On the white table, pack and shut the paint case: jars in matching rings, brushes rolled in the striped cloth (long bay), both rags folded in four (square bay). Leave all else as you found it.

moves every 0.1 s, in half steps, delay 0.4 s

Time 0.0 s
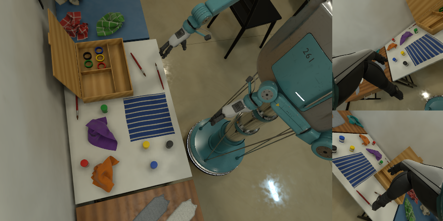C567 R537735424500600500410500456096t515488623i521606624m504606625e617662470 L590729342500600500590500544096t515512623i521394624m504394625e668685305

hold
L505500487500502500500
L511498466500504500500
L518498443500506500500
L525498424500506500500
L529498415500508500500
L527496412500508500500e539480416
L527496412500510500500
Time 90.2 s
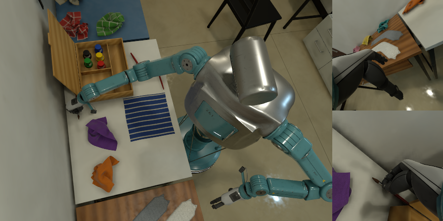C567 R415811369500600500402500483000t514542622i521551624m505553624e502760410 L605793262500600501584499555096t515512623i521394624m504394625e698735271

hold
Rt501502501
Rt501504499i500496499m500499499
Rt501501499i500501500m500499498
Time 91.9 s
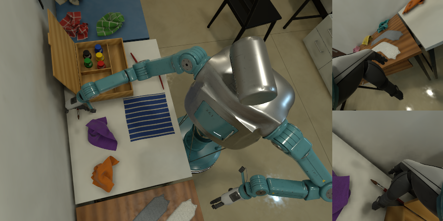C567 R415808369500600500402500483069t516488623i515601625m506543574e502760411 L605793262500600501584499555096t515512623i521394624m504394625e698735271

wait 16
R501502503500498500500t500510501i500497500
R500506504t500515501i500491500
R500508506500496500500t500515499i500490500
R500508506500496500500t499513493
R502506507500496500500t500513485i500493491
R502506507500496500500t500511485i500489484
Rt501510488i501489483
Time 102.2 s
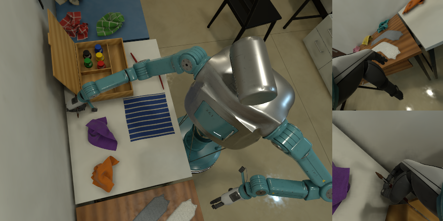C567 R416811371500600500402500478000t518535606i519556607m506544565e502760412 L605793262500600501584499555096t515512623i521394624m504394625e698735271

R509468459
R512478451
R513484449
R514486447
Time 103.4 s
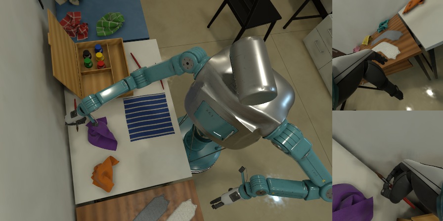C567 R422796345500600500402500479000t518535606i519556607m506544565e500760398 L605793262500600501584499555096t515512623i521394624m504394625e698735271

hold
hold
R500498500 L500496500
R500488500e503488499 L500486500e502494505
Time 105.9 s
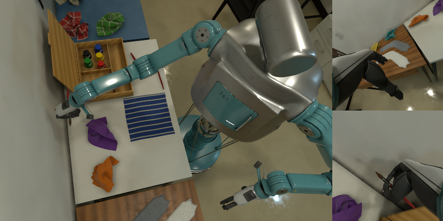C567 R422758343500600500402500479000t518535606i519556607m506544565e504720392 L605756262500600501584499555096t515512623i521394624m504394625e698705278

R506502485 L500498500
R514508469500498500500
R528516460
R541522465498498499500
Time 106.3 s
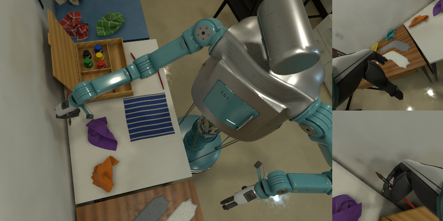C567 R422759343500600500402500478000t518535606i519556607m506544565e504720392 L605756262500600501584499555096t515512623i521394624m504394625e698705278

R555526480
R561528498500498500500
R564528507
R564528512
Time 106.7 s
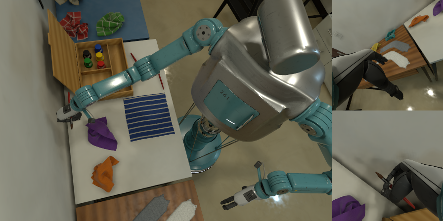C567 R428762336500600500403500477000t518535606i519556607m506544565e507722389 L605756261500600501584499555096t515512623i521394624m504394625e698705278

R563526514
R563526516
R562526517
R564526518
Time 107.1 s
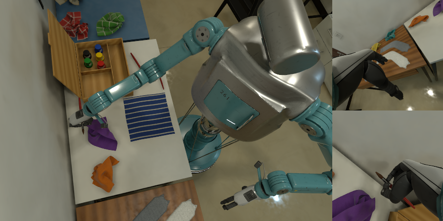C567 R441768337500600500403500476000t518535606i519556607m506544565e516730394 L605756262500600501584499555096t515512623i521394624m504394625e698705278

R564526518
R564526518
R562526517
R562526517
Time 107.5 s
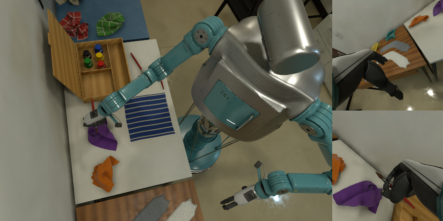C567 R454773341500600500403500477000t518535606i519556607m506544565e525737401 L605756262500600501584499555096t515512623i521394624m504394625e698705278

R562526517
R562528517
R562530517
R562530517
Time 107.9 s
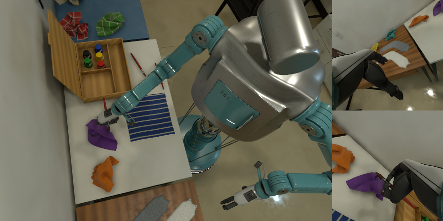C567 R467778344500600500403500476000t518535606i519556607m506544565e535740408 L605756262500600501584499555096t515512623i521394624m504394625e698705278

R560532517
R557534518
R556538517e542498529
R554542516e528494534
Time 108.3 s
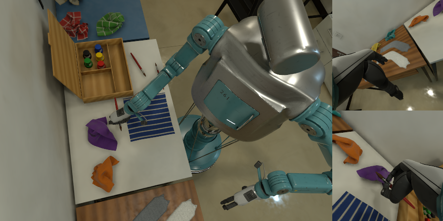C567 R481784348500600500403500476000t518535606i519556607m506544565e546742414 L605756262500600501584499555096t515512623i521394624m504394625e698705278

R547548516e514492535
R541554516e516494525
R537558514e523496513
R534558513e523498507
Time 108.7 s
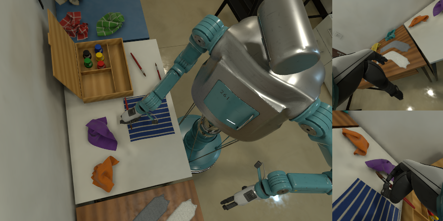C567 R491791351500600500403500477000t518535606i519556607m506544565e555742420 L605756262500600501584499555096t515512623i521394624m504394625e698705278

R522550509e507498505
R509538504e497500501
R502520501e496500499
hold
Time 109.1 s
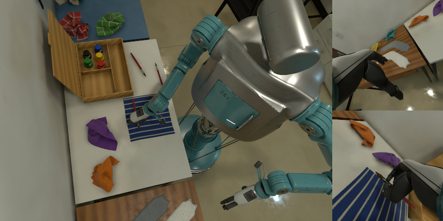C567 R500804355500600500403500476000t518535606i519556607m506544565e559741424 L605756262500600501584499555096t515512623i521394624m504394625e698705278

R500500500
hold
hold
R498510499
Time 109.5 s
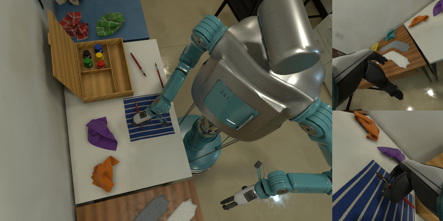C567 R502809355500600500403500476000t518535606i519556607m506544565e559741424 L605756262500600501584499555096t515512623i521394624m504394625e698705278

R500520500
R501524498
R501522498
R501522498e491502495
R500522500e488500498
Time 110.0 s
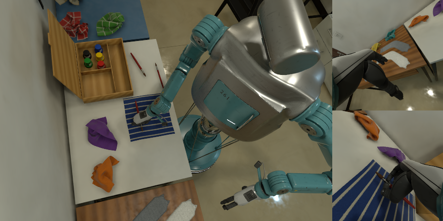C567 R502811355500600500403500477000t518535606i519556607m506544565e559741423 L605756262500600501584499555096t515512623i521394624m504394625e698705278

R497514501e490500498
R500506500e496500500
hold
hold
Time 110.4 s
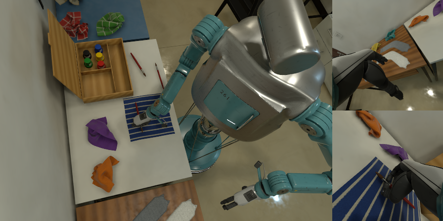C567 R502816355500600500403500476000t518535606i519556607m506544565e557742422 L605756262500600501584499555096t515512623i521394624m504394625e698705278

hold
Rt500502499i500498499
Rt499500500i500499500
Rt500499500i500501500
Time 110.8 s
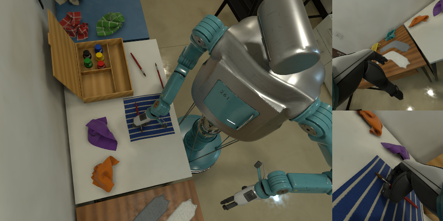C567 R502817355500600500403500476000t518535606i519556607m506544565e557742422 L605756262500600501584499555096t515512623i521394624m504394625e698705278

Rt500498500i500502500
Rt501497501i500503500
Rt500497500i499503500
Rt500495500i499507500m500499504
Rm500500506
Rm500500506
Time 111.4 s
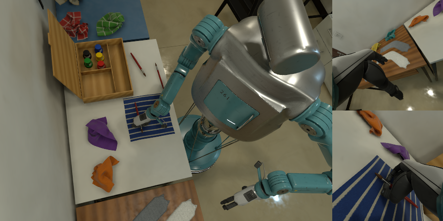C567 R502817355500600500403500476003t518533606i519558608m506544565e557742422 L605756262500600501584499555096t515512623i521394624m504394625e698705278

Ri500502500m500500506
hold
Rm500500502
Rm500500501
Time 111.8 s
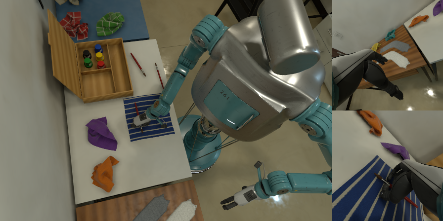C567 R502817355500600500403500476010t518528606i518564608m506544569e557742422 L605756262500600501584499555096t515512623i521394624m504394625e698705278

Rm500500501
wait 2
R500484500
R500468500
R499452502
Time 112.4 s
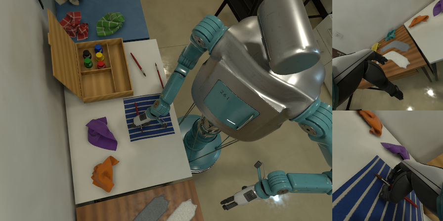C567 R502817355500600500403500476011t518528606i518565608m506543574e557742422 L605756262500600501584499555096t515512623i521394624m504394625e698705278

R499444502
R500438500
R500438500
R500438500
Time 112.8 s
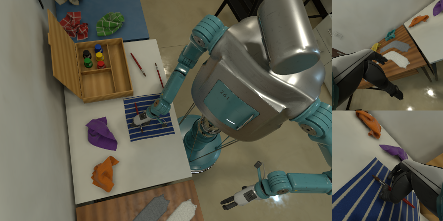C567 R502809355500600500403500476011t518528606i518565608m506543574e557741424 L605756262500600501584499555096t515512623i521394624m504394625e698705278

R500440500
R500450500e492496510
R500464500e491498507
R500480500
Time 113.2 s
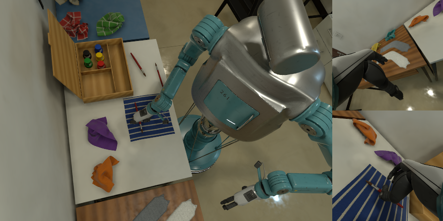C567 R502796355500600500403500476011t518528606i518565608m506543574e557740427 L605756262500600501584499555096t515512623i521394624m504394625e698705278

hold
hold
hold
B500499497
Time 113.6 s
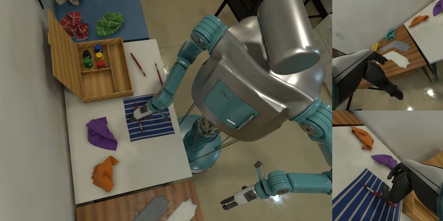C567 R502790355500600500403500476011t518528606i518565608m506544574e556740428 L605756262500600501584499555096t515512623i521394624m504394625e698706278

B499497488
B499495474
B498492461
B497490449
B496488440
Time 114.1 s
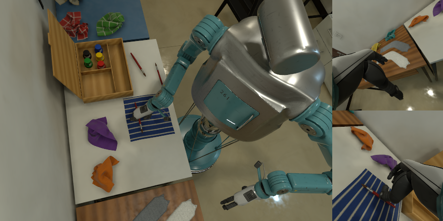C567 R501790357500600500402500478011t518528606i518565608m506544574e556740429 L603756262500600501584499554096t515512623i521394624m504394625e697705277

B496487433
B496485429
B496485427
B495485427
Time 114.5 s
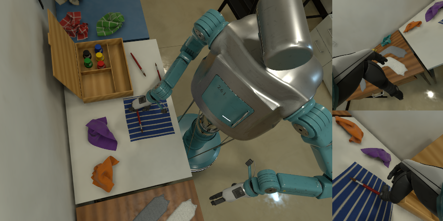C567 R499790373500600500400500490011t518528606i518565608m506544574e564740440 L588756267500600501590499543096t515512623i521394624m504394625e680705269

B495486431
B496488437
B497490446
B498491456
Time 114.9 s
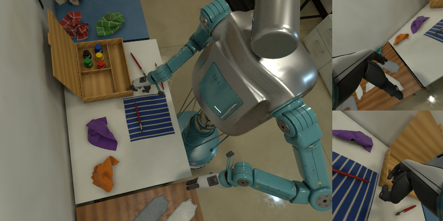C567 R500790407500600500401500515011t518528606i518565608m506544574e578740454 L560756282501600501598499519096t515512623i521394624m504394625e653706262

B498493468
B499496481
hold
hold
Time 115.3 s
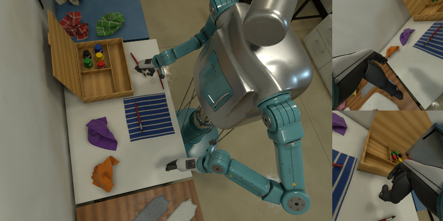C567 R506790429500600500405500531011t518528606i518565608m506543574e591740463 L544756296501600501600499502096t515512623i521394624m504394625e632706260

hold
hold
hold
R496506505500492500500
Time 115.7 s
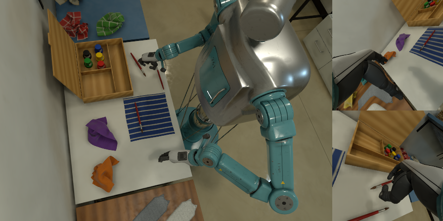C567 R508790434500600500406500535011t518528606i518565608m506544574e593740464 L541756299501600501600499499096t515512623i521394624m504394625e627705260

R491512512500482500500
R487516518500472500500
R486520520500466500500
R485522522500464500500
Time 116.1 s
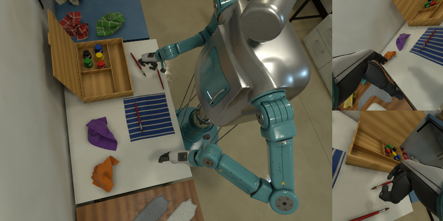C567 R507790434500600500405500533011t518528606i518565608m506544574e593739465 L541756299501600501600499499096t515512623i521394624m504394625e628705260

R483522521500464500500
R483522521498464499500
R483522521498466499500
R483522521500466500500
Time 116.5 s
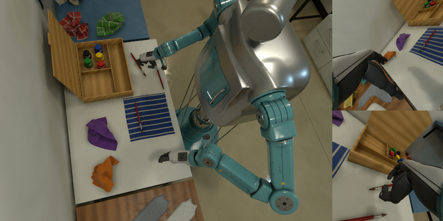C567 R504794438500600500401500511011t518528606i518565608m506544574e589735476 L541756299501600501600499499096t515512623i521394624m504394625e627705260

R483522521500464500500
R485522522500464500500
R486520520499464502500
R487520517498464499500
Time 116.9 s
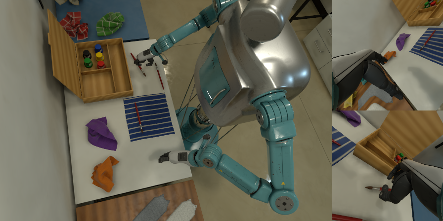C567 R501798442500600500401500488011t518528606i518565608m506544574e582729486 L541756299501600501600499499096t515512623i521394624m504394625e627705260

R487522517498466499500
R487534518500474500500
R487548518500482500500
R491552512
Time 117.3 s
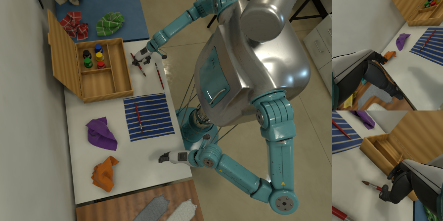C567 R498803446500600500409500459011t518528606i518565608m506544574e572722494 L541756299501600501600499499096t515512623i521394624m504394625e627705260

R496546505
R503528499
hold
hold
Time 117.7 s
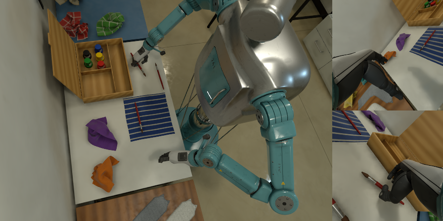C567 R495811450500600500415500447011t518528606i518565608m506544574e562719494 L541756299501600501600499499096t515512623i521394624m504394625e627705260

hold
hold
hold
R500502500
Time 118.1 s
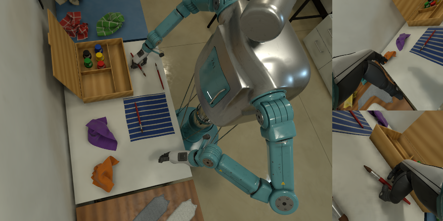C567 R495816450500600500415500447011t518528606i518565608m506544574e561720492 L541756299501600501600499499096t515512623i521394624m504394625e627705260

R500504500
R498504499
R498504499
R500506500500498500500
R500508500
R500506500
R501506498
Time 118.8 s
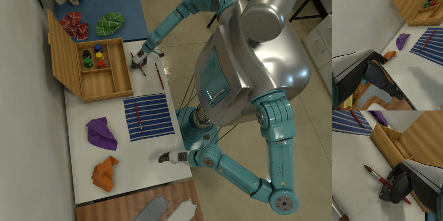C567 R495816450500600500415500447011t518528606i518565608m506544574e561721492 L541756299501600501600499499096t515512623i521394624m504394625e627705260

R500506500
R500508500
R500500500
Ri499501501
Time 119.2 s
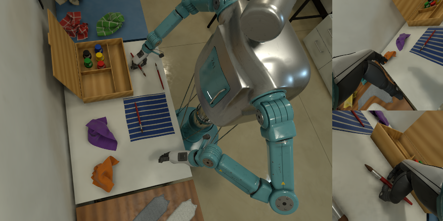C567 R495818450500600500416500446011t518528606i518565608m506544574e560721491 L541756299501600501600499499096t515512623i521394624m504394625e627705260

Ri499501501
hold
hold
hold
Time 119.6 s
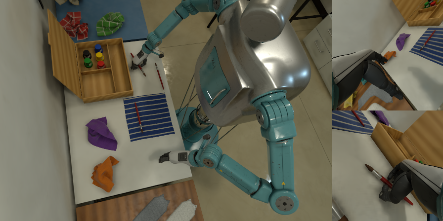C567 R495818450500600500416500446011t518528606i518565607m506544574e560721491 L541756299501600501600499499096t515512623i521394624m504394625e627705260

Rt500502500i500499501
Rt500505500i501496500
R502502501i501495500
R502502501i501495500
Rt500502500i500495500
Ri500496500
Rt500502500i500495500
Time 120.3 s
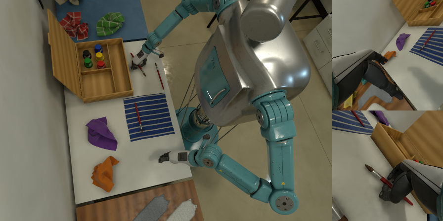C567 R495818450500600500416500446006t518531606i518562608m506544574e560721491 L541756299501600501600499499096t515512623i521394624m504394625e627705260

Rt500498500i500499500
Rt500501499i500498499m500500499
Rt500502498m500500497
Rt500504498i500497499
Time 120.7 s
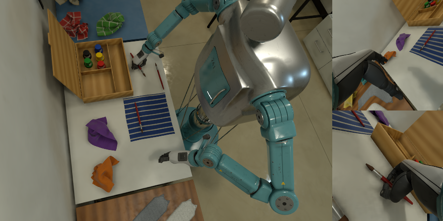C567 R495818450500600500416500446002t518533606i518558608m506544574e560721491 L541756299501600501600499499096t515512623i521394624m504394625e627705260

Rm500500497
Rm500500497
Ri500496499m500500497
Rm500500497
